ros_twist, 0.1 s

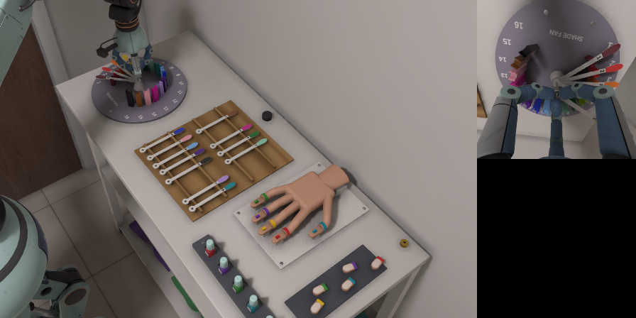R 482 302 869, 0 -1 -100, 31 95 -1, 10, tips 0 -12 132, 12 7 133, -11 7 133. Base. Camera 78 -766 1829, 37 52 -77, 82 -57 0

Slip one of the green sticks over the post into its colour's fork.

twist: {linear: {x: 0.000, y: 0.000, z: -0.021}, angular: {x: 0.00, y: 0.00, z: 0.00}}
gripper: {position: 0.000}
thumb: {thumb_x: 0.000, thumb_y: 0.000, thumb_z: 0.000}
index: {index_x: 0.000, index_y: 0.000, index_z: 0.000}
middle: {middle_x: 0.000, middle_y: 0.000, middle_z: 0.000}
cmd_vel: {linear: {x: 0.000, y: 0.000}, angular: {z: 0.00}}
